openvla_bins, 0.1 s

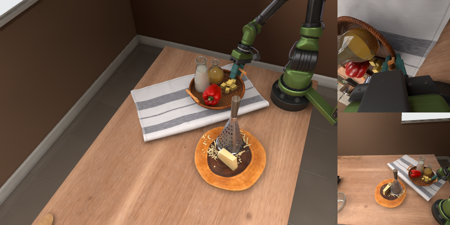R 306 -170 1281, -20 82 53, 81 -16 56, 15. Camera 957, -9 -63 -77

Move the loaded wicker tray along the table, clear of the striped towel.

128 128 127 128 128 128 0
